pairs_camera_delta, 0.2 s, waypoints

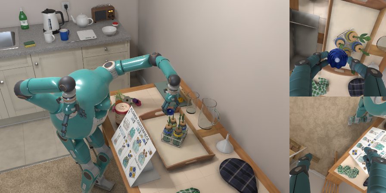R -342 135 1403, -2 81 59, 46 -52 72, 126, tips 0 -75 146, 12 74 147, -12 74 147. L 164 93 1861, -5 81 59, 86 -26 43, 42, tips 0 30 145, 12 -29 147, -12 -29 146. Base. Camera 1454, 2 -80 -59

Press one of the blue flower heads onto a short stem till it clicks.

R: position x=+0 y=+0 z=+0 | L: position x=+13 y=+1 z=-1 rotation rx=-0.2 ry=+0.2 rz=-0.3 grip=-15 thumb thumb_x=+0 thumb_y=-26 thumb_z=-9 index index_x=+0 index_y=+21 index_z=-6 middle middle_x=+0 middle_y=+20 middle_z=-5
